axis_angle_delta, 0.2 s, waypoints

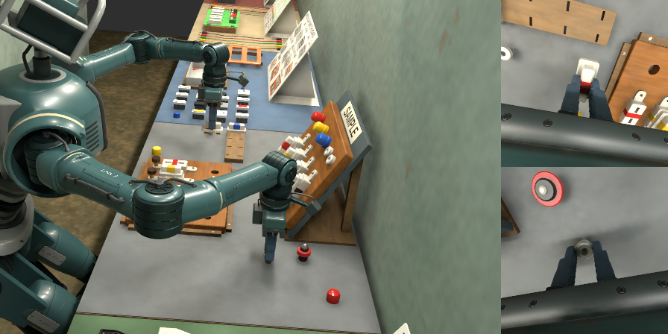R 504 -328 832, 0 0 -100, -26 -96 0, 24. L 474 208 908, 1 0 -100, -26 -96 0, 14. Base. Camera 141 -1335 1595, 25 85 -46, 97 -24 8

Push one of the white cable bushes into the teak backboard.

right position: 0.0 0.0 0.0; rotation: -0.06 0.32 -0.95 0.8; gripper: 0.0
left position: -3.8 -3.5 -0.1; rotation: -0.59 0.41 -0.70 0.6; gripper: 0.0
base: 0.0 0.0 0.1
